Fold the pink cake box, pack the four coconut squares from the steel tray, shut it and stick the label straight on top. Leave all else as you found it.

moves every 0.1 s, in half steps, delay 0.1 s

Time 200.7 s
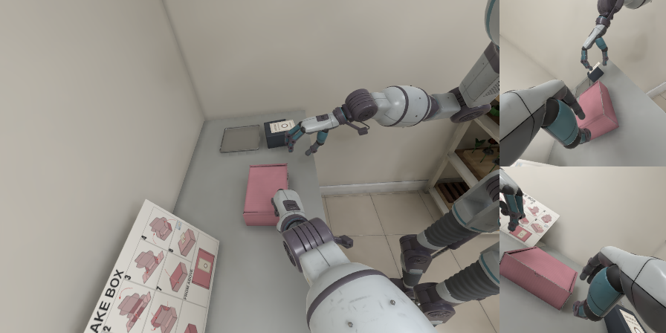C544 R525652423451587498413451502052t521523653i530594654m506596654e681646448 L498651347472592528508532405010t522464653i523420655m508446593e556582205

R543500606498496522500t500502500i500497500m500497500 L475494503494504498500t500496500i501504500
R542498608499494523500t500501500i500498500m500496500 L473494502494504498500t500496500i501504500e475478517
R544498609499494523500t500504500i500496500m500496500 L472496503494506498500t500496500i500504500
R544498609499496523500m500496500 L472496503494506498500t500496500i500504500
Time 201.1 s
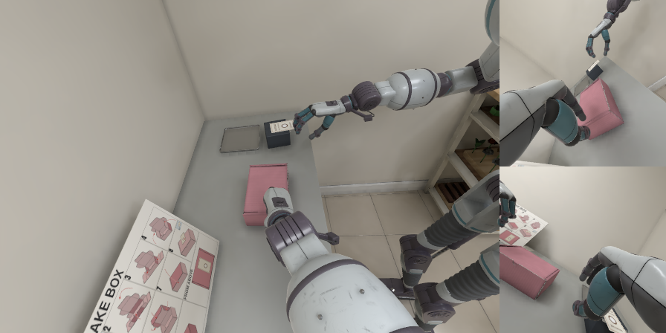C544 R534650446437578495422437499047t522525653i530591654m506592654e700627462 L492650348474593525505527404003t522459653i524425655m508446593e551578208

R542498608499496523500t500504500i500497500m500499500 L473496504494504498500t500496500i500504500
R542498608499496523500t501516497i500490498m500495499 L470494502494504498500t499496500i500504500
R542500608498496522500t500501500i500498500m500498500 L472494503494504498500t499496500i500504500
R542500608498496522500t499499501i500499501m500496501 L472494503492504497500t500495500i501505500
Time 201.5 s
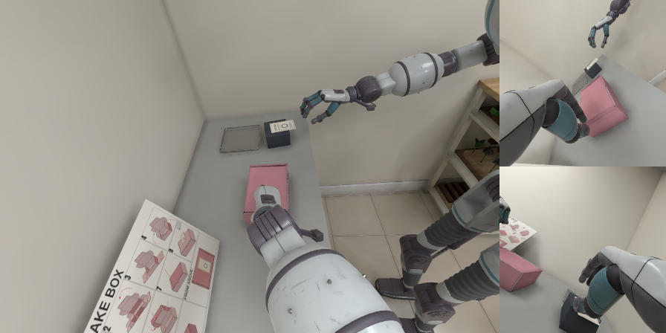C544 R543648469425566492434425497030t522535652i530583653m506588654e709607474 L486649348476595522502523403000t521454653i524430655m508446593e546576212

R540500600500496522500t500502500i500498500m500499500 L475494503494504498500t500495500i500505500
R525502564500498514500t501518495i500488497m500495498 L484496502t501496499i501504499m500500499e488490511
R509502523t500501500i500499500m500499500 L496500500498502499500t502484494i503516494m500500497e494492506
Rt499493502i500505501 Lt502478492i504521492m500501496
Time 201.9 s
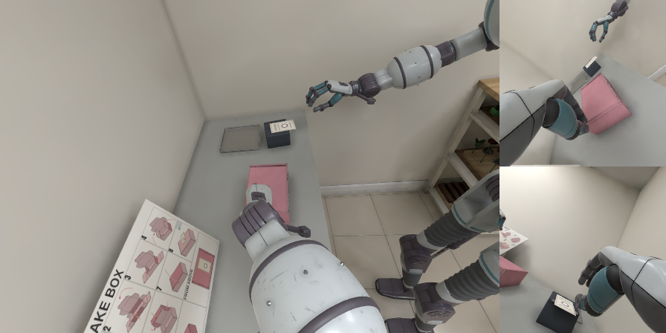C544 R549647485418556489444417496024t522538652i530580653m506585653e711597481 L482648349478595520500520402000t521451654i525433655m508446593e543574216

Rt499488503i500508502 Lt501486496i502513496m500500496
R502502501 Lt500495498i500505498m500500496
Lt499499499i498502499m500500496
R501502503 Lm500500496
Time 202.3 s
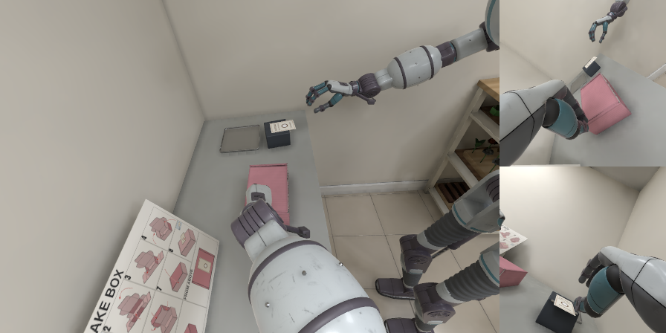C544 R549647485418556490444417496034t521531653i530585655m506586654e711597480 L482648348478596519499520402000t521449653i526434655m508446587e543574216

R501502503
L500500500m500499499
hold
hold
R474534500t500502500 Lm500500501
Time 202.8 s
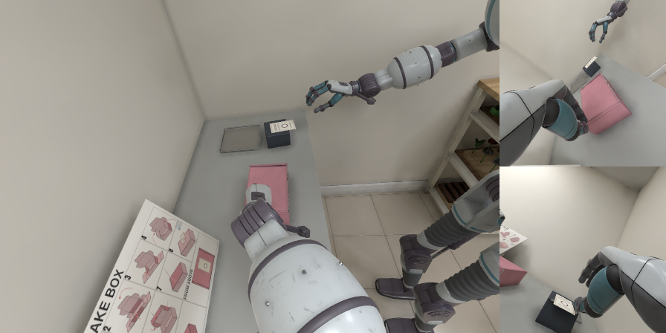C544 R549647486418556490444417496034t521531653i530585655m506586654e711597480 L482648349478596519499520402000t521450653i525434655m508446584e543574216

R447568497t501505499i500497499m500499499
R434574495t500501500i500499500m500499500
R436564497t500502500i500499500
R441546495t500506499i500497500m500499500
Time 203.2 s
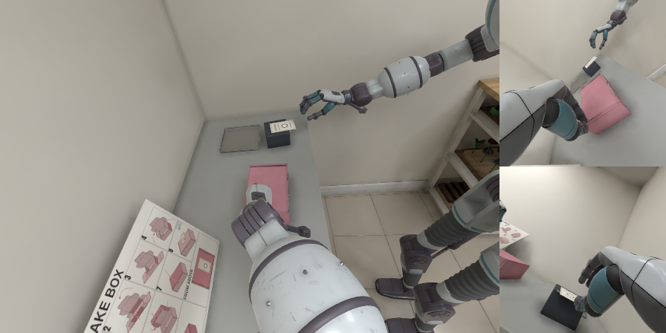C544 R542657485417555489445417496030t522534653i530584654m506585654e701606481 L483648349478596519499520402000t521450653i525434655m508446585e543574216

R447532494t501511497i500493498m500497499
R448520495t500498500i500501500m500499500
R453512496i500503501
R471504498
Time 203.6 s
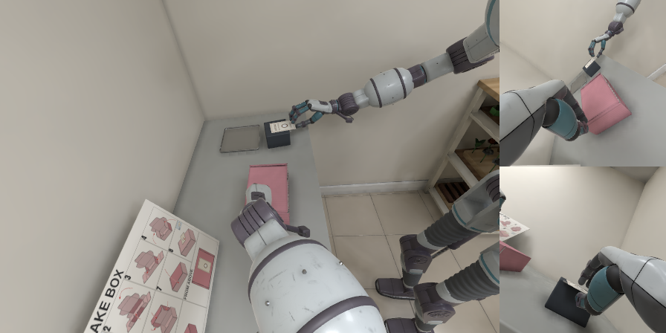C544 R528667484417555490445417496020t522540651i530579653m506583654e689615481 L482648349478596519499520402000t521450653i525434655m508446585e543574216

hold
hold
Rt500501501i500498500m500499501
R500500500t500504501i500494500m500496501 Li501502500
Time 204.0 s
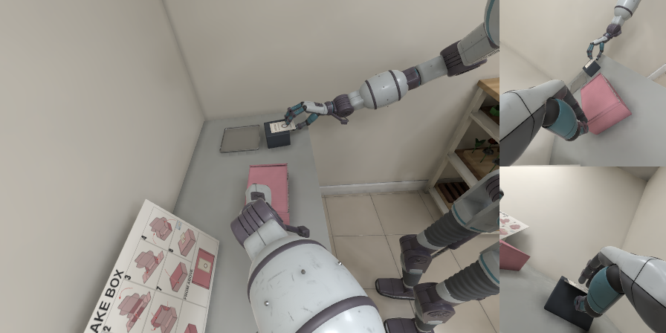C544 R524667484418556490444417496030t521534653i530583655m506583654e686616481 L482648349478596519499520402000t521450653i525434655m508446585e543574216

Rt500505500m500495500
Rt500506500i500494500m500494500
Rt500505500i500494500m500494500 Li500503499
Rt500504500i500494500m500494500
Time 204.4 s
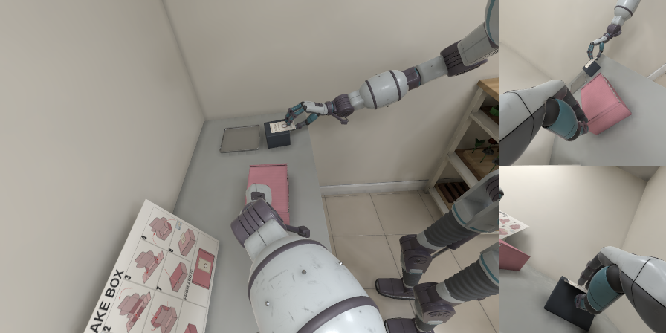C544 R524667484418556490444417496020t521538653i530577655m506579655e686616481 L482648349478596519499520402000t521450653i526434656m508446585e543574216

Rt500505500i500494500m500494500
Rt500505500i500494500m500494500
Rt500505500i500493500m500499500
Rt500505500i500499499m500500499
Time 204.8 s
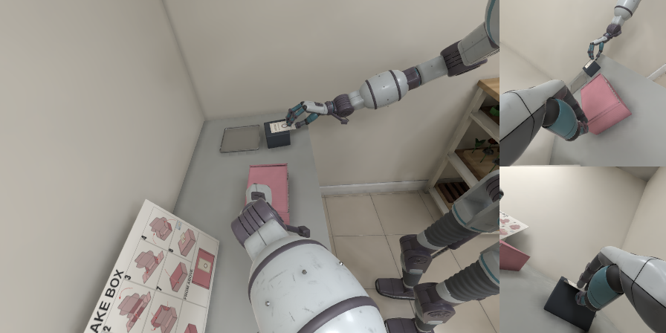C544 R524667484418556490444417496008t522544654i530571655m506572656e686616481 L482648349478596519499520402000t521450653i526434655m508446585e543574216

Rt500504499i500496498m500496498
Rt501509497i500492497m500494498
Rt501512495i499488496m500492497
Ri499488496
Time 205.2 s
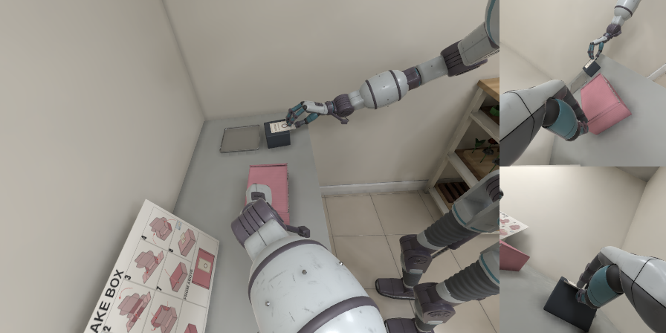C544 R524667484417555490445417496003t522547653i530570655m506571655e686616481 L482648349478596519499520402000t521450653i526434655m508446585e543574216

hold
hold
hold
hold
R506490502i500488496 L499498502
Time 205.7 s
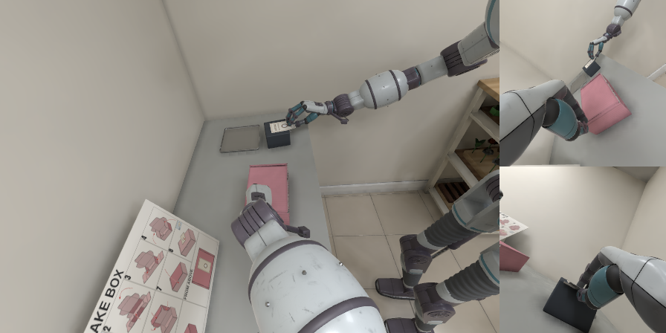C544 R524666484417555490445417496000t522550652i529569655m506570655e686616481 L482648349478596519499520402000t521450653i526434655m508446585e543574216

R511472502 Li501502499
R519454503
R527446503
R531440501 Lt500498499
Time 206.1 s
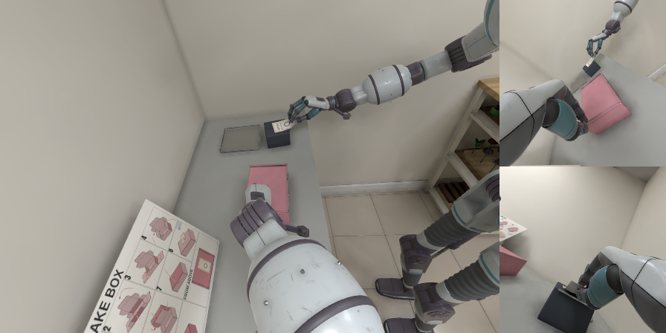C544 R526661484418556490444417496000t522550652i530565654m506568654e689613482 L482648349478596519499520402000t521450653i526434655m508446585e543574216

R535438501
R538434503
R538438503
R523460501
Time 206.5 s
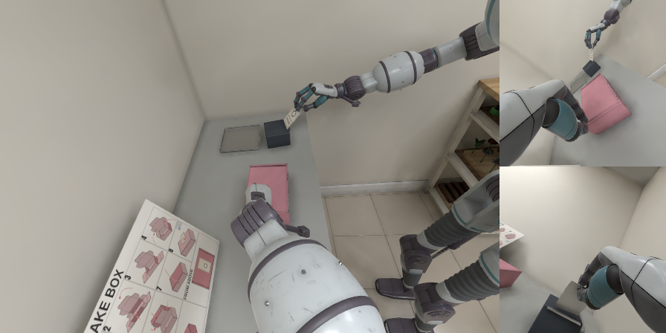C544 R533647485418556490444417496000t522550652i530565654m506568654e699604483 L482648349478596519499520402000t521450653i526434655m508446585e543574216

hold
R499502502
hold
hold
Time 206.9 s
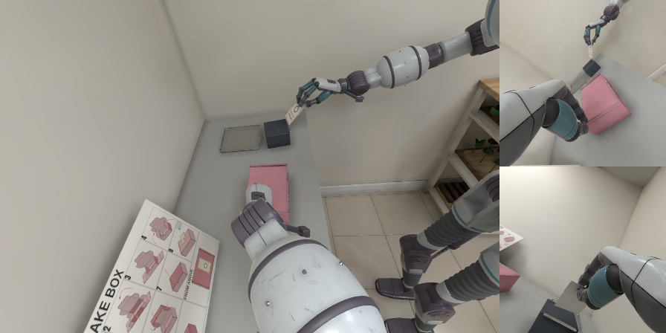C544 R536642485418556490444417496000t522550652i530565654m506568654e702601484 L482648349478596519499520402000t521450653i526434655m508446585e543574216

hold
R501498498
R501498498
R501500498 Li500503499
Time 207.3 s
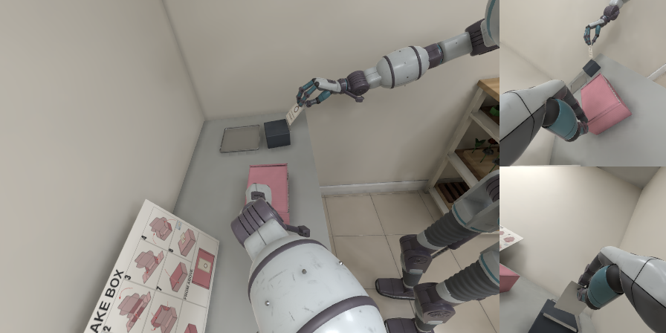C544 R536642485418556490444417496000t522550652i530565654m506568654e702601484 L482648349478596519499520402000t521450653i526434655m508446585e543574216

hold
hold
Lt501497499
Re495486511
Re493470522
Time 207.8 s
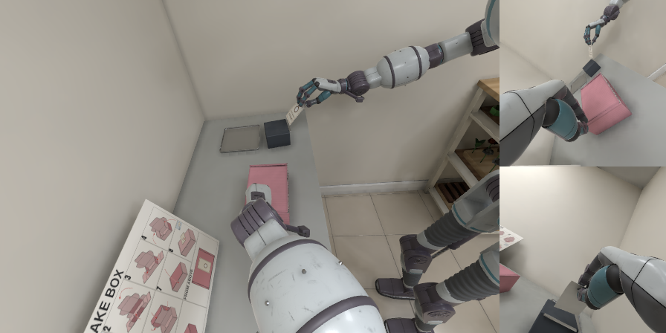C544 R537642485418556490444417496000t522550652i530565654m506568654e702601483 L482648349478596519499520402000t521450652i526434655m508446585e543574216

Re489468524
Re488464526
Re487460527
Re483462527
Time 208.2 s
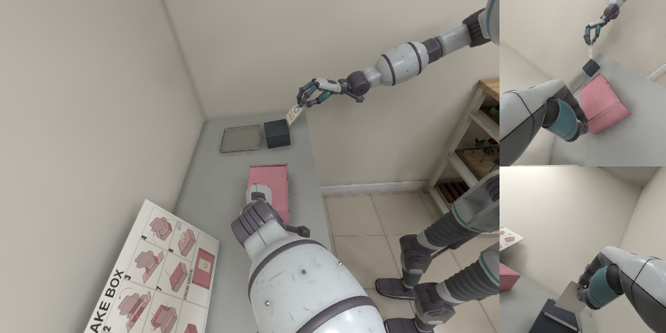C544 R537642485418556490444417496000t522550652i530565654m506568654e700594488 L483648349478596519499519402000t521450652i526434655m508446585e543574216

Rt501509497m500497499e480460528
Re480458528 Lt500498499
Re476452530
R502504501e472446532
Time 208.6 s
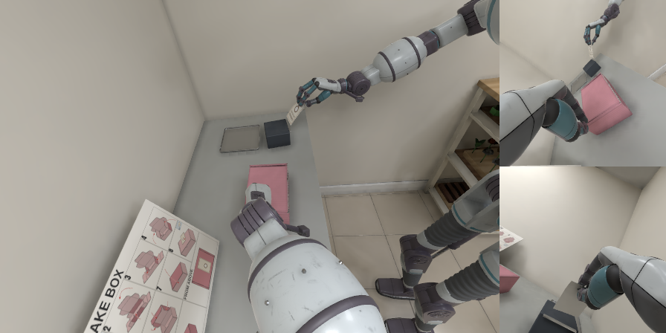C544 R536642485418556490444417496000t522550652i530565654m506568654e696585494 L482647349478595519499520402000t521450652i526434655m508446585e543574216

Re469448530
Re464448529
R498498499e460446529
R491502473500502500500e466478516 L500504504
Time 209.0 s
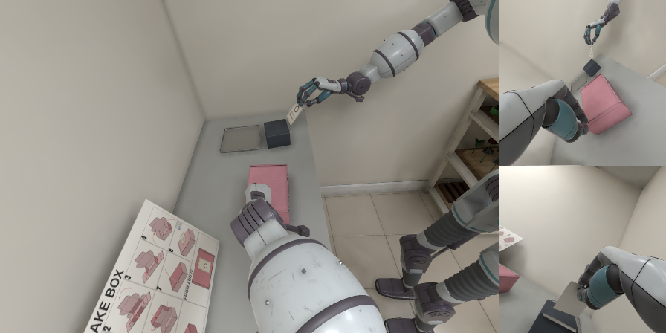C544 R537642485418556489444417496000t522550652i530565654m506568654e689573501 L482648349478596519499520402000t521450652i526434655m508446585e543574216

R475502439501504503500 L498502511
R465502418501506503500 L496502514501502498500
R463500410501508503500e511600464 L496502514
R464500405500508504500e510612454 L495502516499502497500
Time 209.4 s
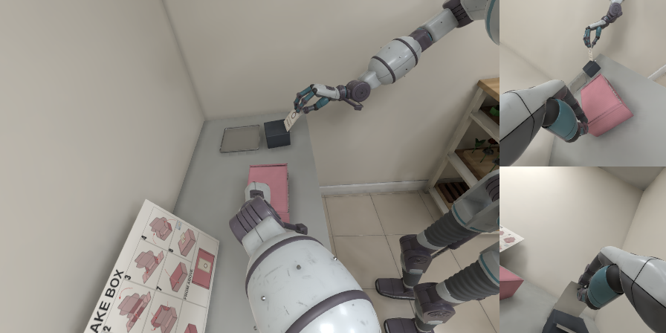C544 R531643472416554493445416498000t522550652i530565654m506568654e686578501 L482648351479596520498520402000t521451652i526434655m508446585e542575218

R461500401500506504500 L496504517
R459500397500506504500 L495502518501502498500
R460498396500506504500e488620430 L494502517501504498500
R460498396500506504500e473604435 L495504516
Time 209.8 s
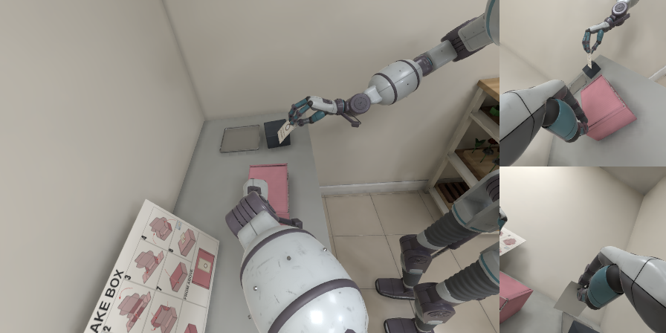C544 R523643454415552498448415501000t522550652i530565654m506568654e687605489 L481649354480596520498520402000t521450652i526434655m508446585e540576221

R457498396500506504500e461594439 L495504516501502498500
R457498396500506504500e456590436 L495502516501502498500
R461504399500506504500 L496508517499502497500
R460502400500504507500 L494500517499502497500
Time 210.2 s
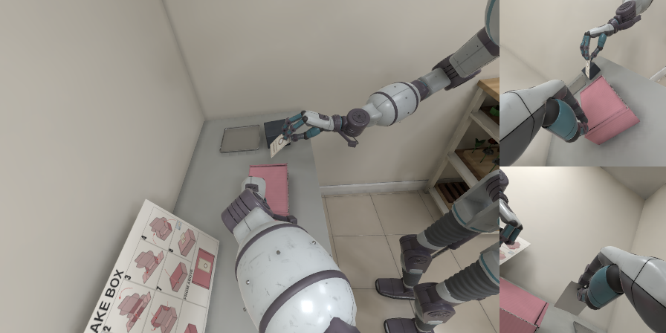C544 R514644429413550503450413504000t522550652i530565654m506568654e679626475 L480650358483596521496520402000t521450652i526434655m508446585e538578225

R462506404500502507500 L495502516499504497500
R462510407501502510500 L496504517
R464512408501500510500 L495502518501502498500
R466516412501498510500 L494502517
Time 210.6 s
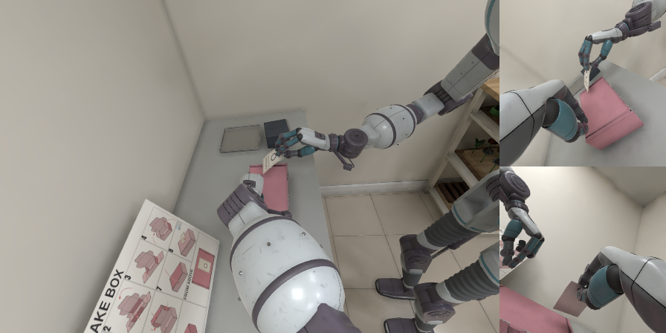C544 R505645409410544506456410505000t521549652i530564654m506568654e669642458 L479650362485597521494520402000t521450652i526434655m508446585e536579229

R472520422501498510500 L495504516501502498500
R479526437 L496504517
R490532456 L495502518499502497500
R500538474 L494502517499504497500
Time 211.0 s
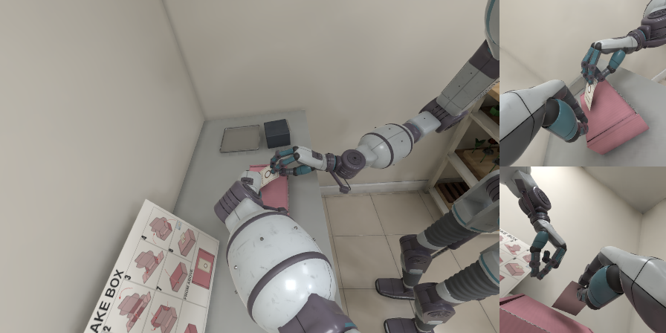C544 R500649394408539506461408504000t521549652i530564654m506568654e661652444 L478651365486597522493521402000t521450652i526434655m508446585e534581233

R508546488 L495502518
R509544497499498497500 L496502514500502500500
R507524500 L497500508
Le496494502
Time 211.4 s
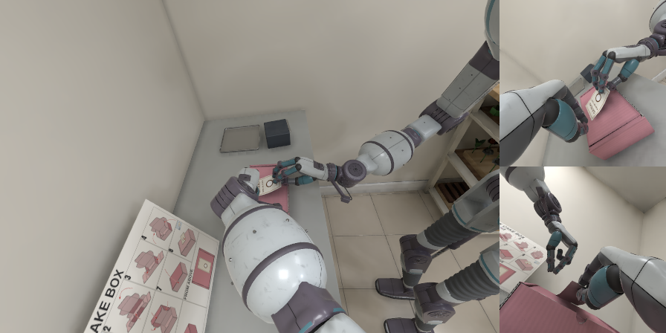C544 R500658391408540505460408504000t521549652i530564654m506568654e661653442 L477652369488597522491521403000t521450652i526434655m508446585e533582237

hold
R500500500
hold
hold
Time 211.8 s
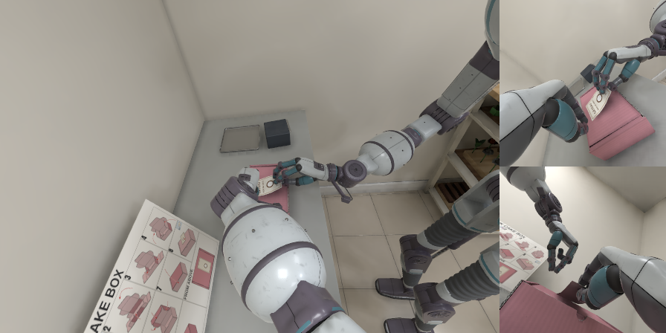C544 R501659391409540505460408504000t521549652i530564654m506568654e661653442 L477652369488597522491521403000t521450652i526434655m508446585e532581237

L500502500
R499500502
hold
hold
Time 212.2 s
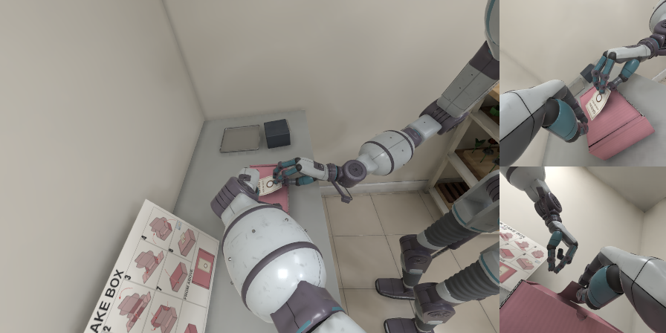C544 R501659391409540505460409504000t521549652i530564654m506568654e661653442 L477652369488597522491521403000t521450652i526434655m508446585e532581237

Lt501497500
R500500500500502500500
R494500498500510500500e496510476
R486500496500518500500 Lt500497499
R487500494500516500500
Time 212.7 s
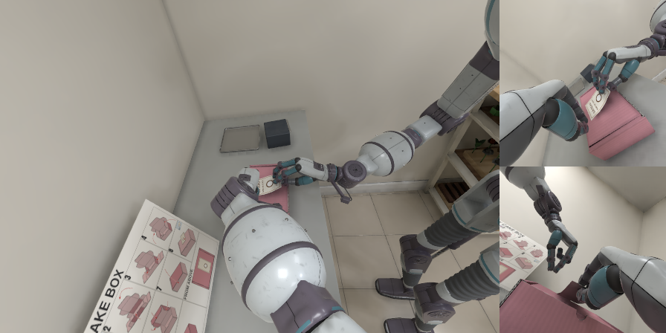C544 R501659391409540506460409505000t521549652i530564654m506568654e661653440 L477652369488597522491521403000t521450653i526434655m508446585e532581237

R495502497
Ri499491496m500498499
R501500503500502500500
R500500500
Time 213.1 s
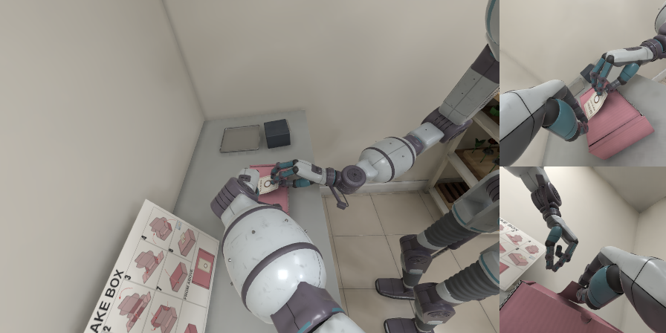C544 R499659391410540514461409508000t521549652i530564654m506568654e660656434 L477652369488597522491521403000t521450653i526434655m508446585e532581237

hold
hold
Li500502500
L502502508
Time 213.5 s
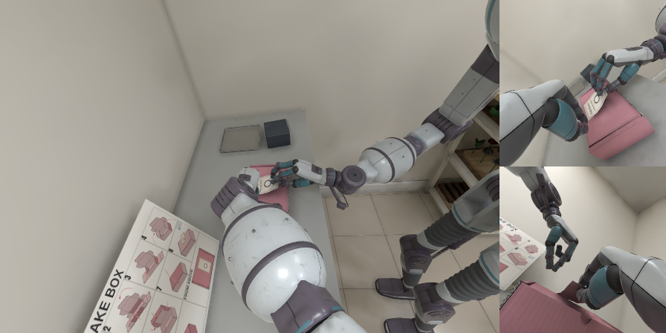C544 R499659391410540515460409509000t521549652i529564654m506568654e660656434 L477652369488597522491521403000t521450653i526434655m508446585e532581237

L503510533
L505518555i500503499
L505522563
L505520563e482508550
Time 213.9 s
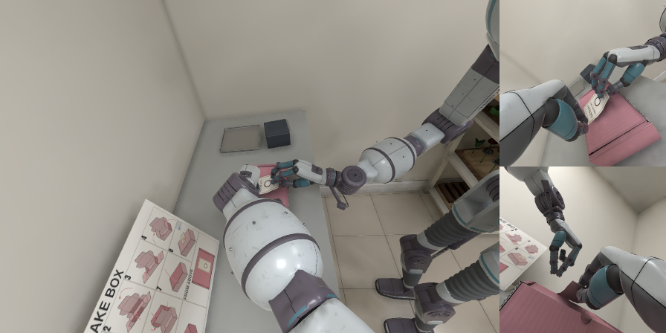C544 R499659391410540515460409509000t521549652i529564654m506568654e660656433 L477654375488597522491521403000t521450653i526434656m508446585e531583242

L505520558e483506549
L505522548t501498499e489510543
L502524537e494514534
L503528525e500516526
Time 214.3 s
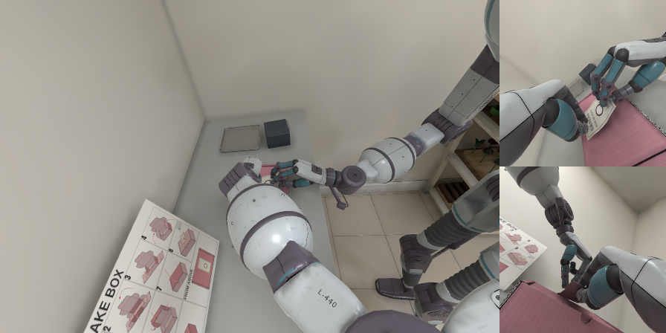C544 R499659391410540515460409509000t521549652i529564654m506568654e660656433 L478659388488597522491521403000t521450653i526434655m508446585e527585253

L503532514e504518517
Rt501506499i500495498 L500528504e503516509
Rt500502500i500499500m500499500 L500520500t500493498i501507498m500500501
R502502501t500500499i500501500m500501500 Lt500495499i501505498m500500502
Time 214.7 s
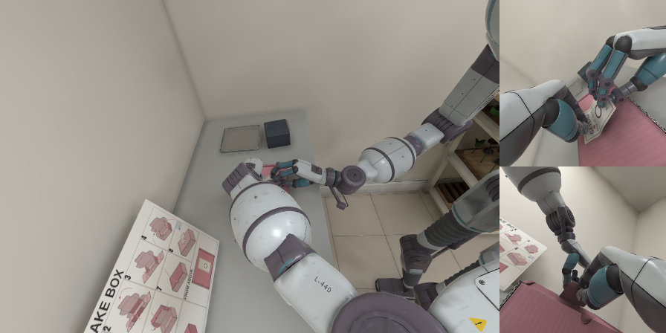C544 R498659391410540515461408509000t521549652i529564654m506568654e660656434 L478663392488597522491521403000t521450652i526434655m508446585e527588257

Rt500500499i500501500 Li501506498
Rt501500499i500501500m500502500 Lm500500502
Rt501500500i500502500m500502500
Rt501497500i500504500m500504500 Lt501496500i500507498
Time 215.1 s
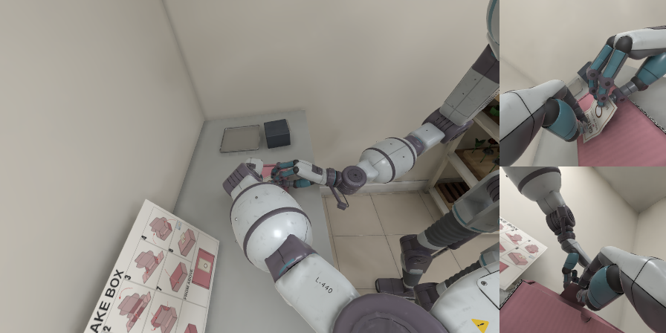C544 R499659391410540515460409509000t520547652i529565654m506569654e660656434 L479663391488597522491521403000t520448652i526433655m508446587e527588257

R497498501t501493500i500508500m500505500 Lm500500501
Rt501492501i500508501
Rt501492501 Lt502495499i501508498
Rt501494501m500501500
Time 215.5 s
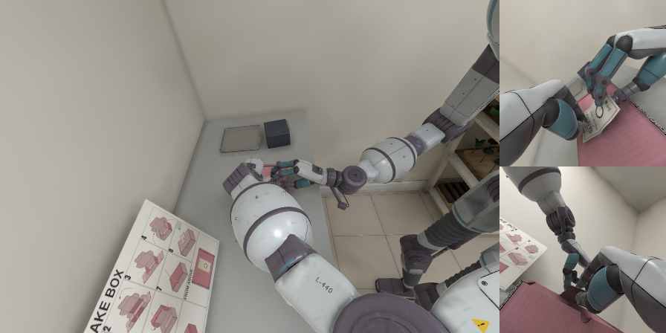C544 R499659391410540515461409509012t521541652i529572654m506574654e660656434 L479663391488597522491521403000t520448652i525433656m508446589e527588257

Ri501501500
Rt502498501
Ri500501500
Rt502501500
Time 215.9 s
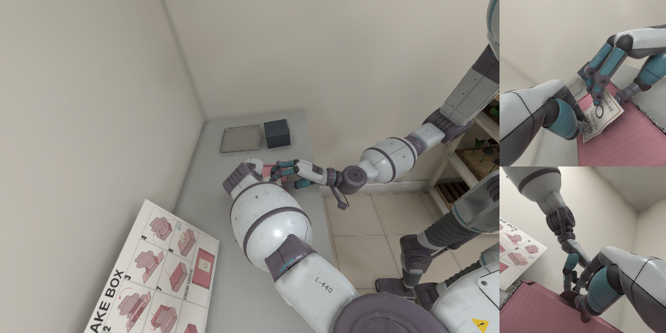C544 R499659391410540515461409509019t521535653i530575655m506575654e660656434 L479663391488597522491520403000t520448652i525433656m508446589e527588257

Rt502502500
hold
R494500501t501502500
R492500502t501502500 L499520502
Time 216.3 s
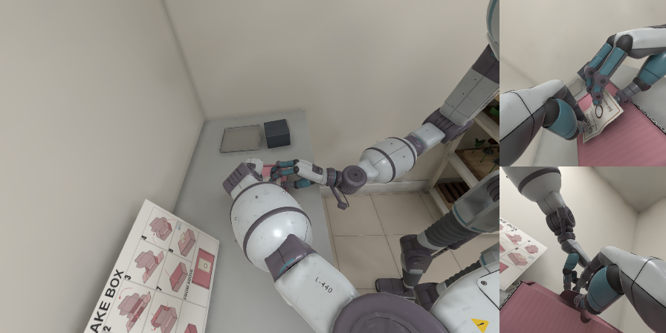C544 R499659391410540515461409509019t521536653i530575655m506575654e660656434 L479663391487597522491521403000t520448653i525433656m508446589e527588257

hold
hold
hold
R522492500
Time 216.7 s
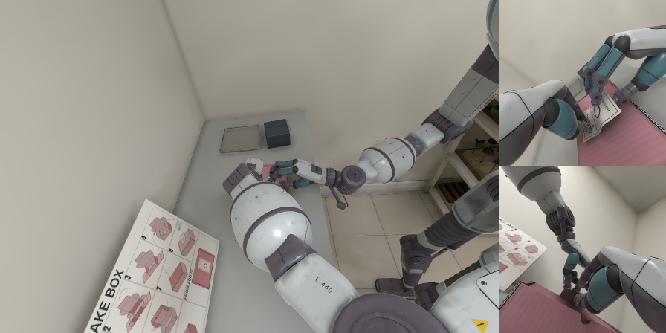C544 R498659391410540515461408509016t522539653i530575655m506575654e660656434 L479663391487597522491521403000t520448652i525433656m508446589e527588257

R547486497
R561494494500498500500t500502499
R562508497500496500500t499502499
R554530497500494500500e539478535
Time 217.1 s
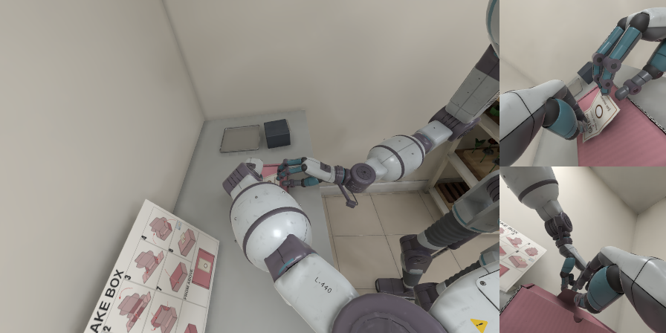C544 R507657390410541514460409508016t523539653i530575655m506575654e668655435 L479663391487597522491521403000t520447652i525433656m508446589e527588257

R545548496502492501500t499501500e526478538
R527558498503492499500e508484531
R507562500501494498500e490492522
R484556502501496498500e475500510
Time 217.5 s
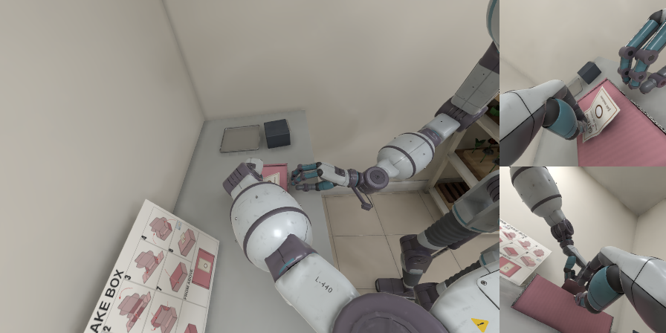C544 R518666389409540510460408505015t522540653i530575655m506575654e674650442 L479663391487597522491521403000t520448652i525433656m508446589e527588257

R473546502e471506500 L502520501
R479528503e481506497 L517518499
Re497502498 L537518498
L550516496
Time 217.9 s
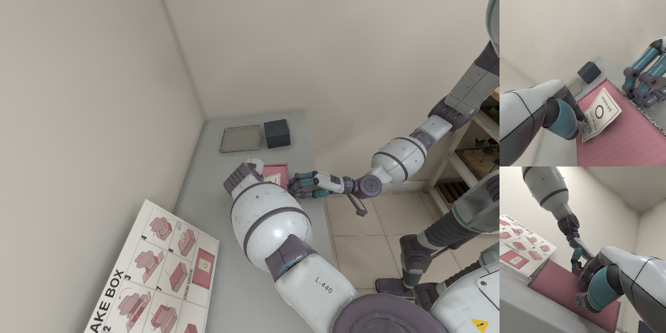C544 R514675389409541509460409504014t522540653i529575654m506575654e669651443 L479663391487597522491521403000t517447652i525433656m508446589e527587256

R496498502500500500500 L555514495
Ri501503500 L553512496
R497500501i501503501 L550510496t506498500i501505498e505496482
Ri501504501 L549508494i501506498m500500501e504494483
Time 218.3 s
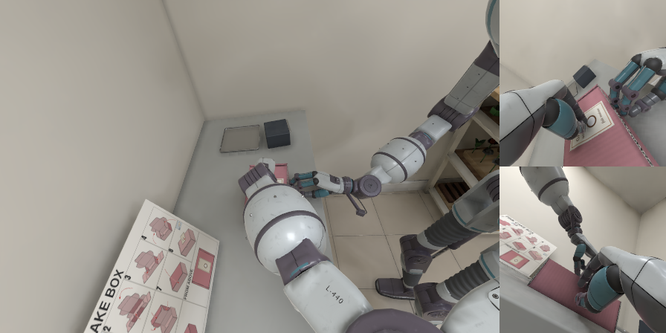C544 R514675389409540508460409504014t522540653i530573654m506575654e669651443 L488664391487597522491521403000t516446652i525434656m508446589e528586252

R502500501t500498500i500506501m500504501 L547506494t506495499i501509497e504496483
R514492504501500498500i500507501 L529496495t506493499i502511497m500500499e502494489
R530482510499500497500i500507501m500502500 L512482493m500500499
R538472515499498494500t500496500i500505500m500504500 L506460480501498498500t505499499i501503498m501500500
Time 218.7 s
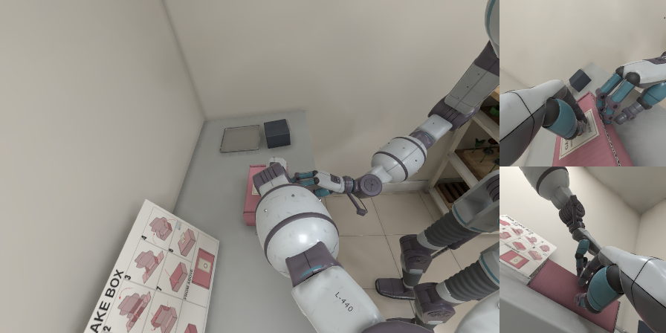C544 R515674389409541509459409504019t521539653i530578655m506578655e670651444 L498663390487597522491521403000t517447652i525434655m508446589e528584249

R540470519499498494500t500495500i500502500m500504500 L510448459500496500500t504500499i500502499m500500503
R534464524497500493500t500496500 L512448437499492502500t503507500i499495500m500500504
R531464529498500492500 L512456422501490503500t503505501i500496501e528466420
R528458537499500490500t500496500i500503500m500504500 L514464412501490503500t502507501i499494500m500500502e536470414
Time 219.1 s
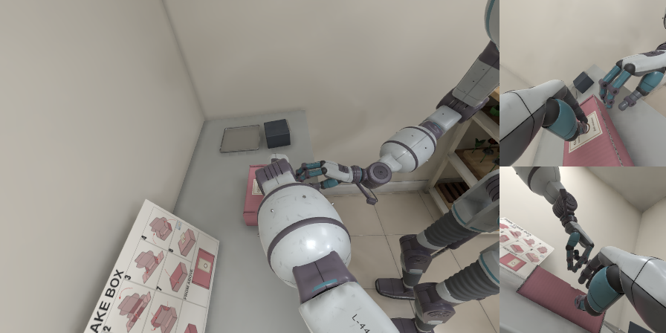C544 R522668393410544507456410504027t521535653i530583655m506581655e679646449 L499654384486597522493521402000t518449652i526434655m509446590e531578238

R527454543498500489500t500498500i500501500m500501500 L515466407501490503500t501503500i500497500e544474409
R525452547496500488500t500496500i500504500m500504500 L513466406501490503500t500505500i499495499e550474411
R526450548498500489500t500496500i500504500m500504500 L514466404499490502500t501507500i499493500e555474414
R525448547498500489500 L514466404499488502500t500510500i498491500e561472416
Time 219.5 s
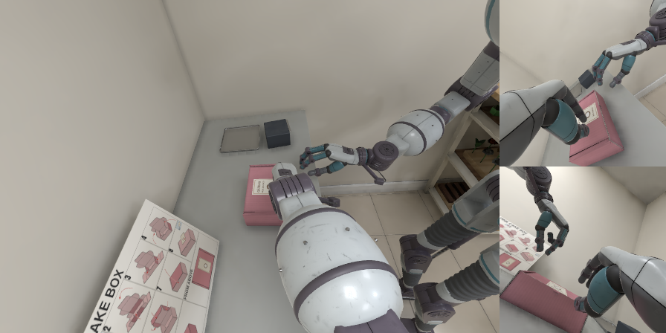C544 R529658402415553505448415506032t521532653i530584655m506584655e687638457 L502645362481596521501522402000t521456653i525428655m509446593e540572219

R523456541498500489500 L513470413499488502500t500510500i498491500e560474425
R514474526 L507482448e538482456
R503492509 L502496482t500503501e511492486
hold
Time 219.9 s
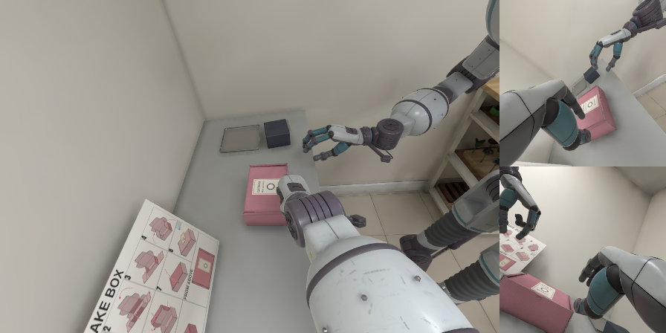C544 R534648410419558504442419507039t521528653i530588655m505588655e691627468 L505638345477595519508522403013t521466653i523418655m509446593e552567203

L496502502500500500500t501500500
hold
hold
R503502499501500498500
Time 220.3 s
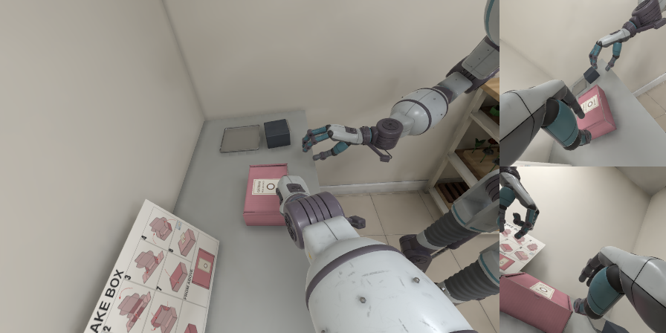C544 R534648411419558504442419507039t521528653i530588655m505588655e691627468 L504638344477595519508522403016t521467653i523417655m509446593e552567203

hold
hold
hold
hold
